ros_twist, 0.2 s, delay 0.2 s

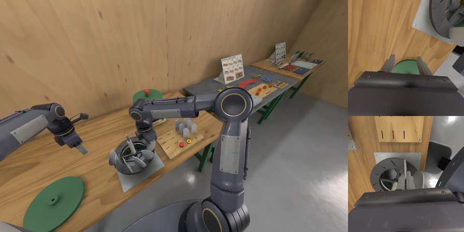R 427 -32 173, 2 -1 -100, -94 -34 -2, 2. L 513 285 176, 0 -1 -100, -86 -51 1, 60. Base. Camera 52 -29 672, 70 -26 -66, -35 -94 0

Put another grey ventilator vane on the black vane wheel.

right_twist: {linear: {x: 0.000, y: 0.000, z: 0.000}, angular: {x: 0.00, y: 0.00, z: 0.00}}
right_gripper: {position: 0.023}
left_twist: {linear: {x: 0.000, y: 0.000, z: 0.000}, angular: {x: 0.00, y: 0.00, z: 0.00}}
left_gripper: {position: 0.060}
cmd_vel: {linear: {x: 0.000, y: 0.000}, angular: {z: 0.00}}
